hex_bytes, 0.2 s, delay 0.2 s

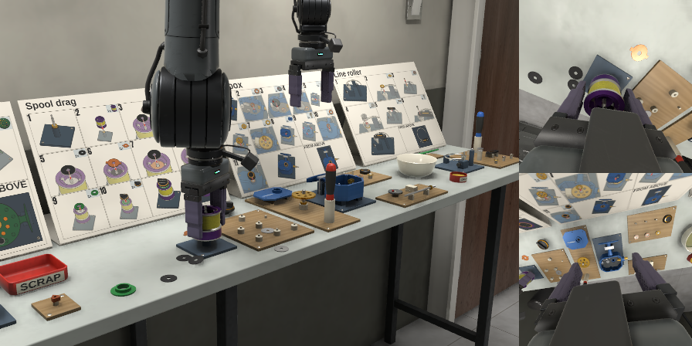R 124 221 1459, 0 100 0, 75 0 66, 94. L -99 407 1102, 0 100 0, 47 0 88, 70. Camera 1254, 0 27 96, 100 0 0

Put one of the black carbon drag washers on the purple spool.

8008018008008008000007EA7546747FB80181C9A0
